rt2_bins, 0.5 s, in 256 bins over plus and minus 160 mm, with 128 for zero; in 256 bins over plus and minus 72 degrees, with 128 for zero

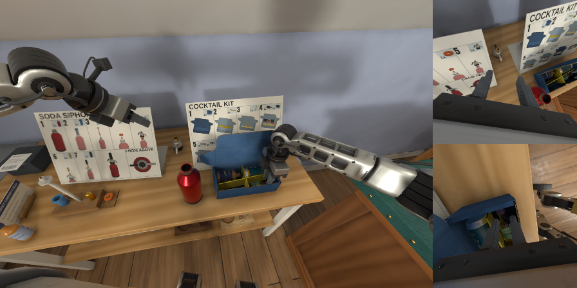R 439 -159 65, -10 -2 -99, -97 -23 10, 21. L 443 282 305, 54 -17 -82, -30 -95 -1, 48. Base. Camera 121 9 567, 69 8 -72, 11 -99 0

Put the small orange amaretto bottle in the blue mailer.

0 110 121 194 128 119 136 205 71 198 130 128 132 113 153 128 128 128
